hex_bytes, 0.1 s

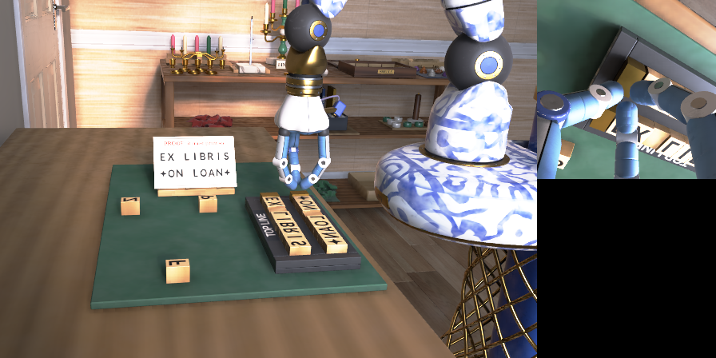R 64 311 933, 0 100 -1, 21 0 -98, 7, tips 0 -12 146, 10 6 146, -10 6 146. Base. Camera 377, 1 32 95, 100 -5 0

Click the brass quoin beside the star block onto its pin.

807802827800800800FC88008257ED7C07EB7E08367EA7DF800800800
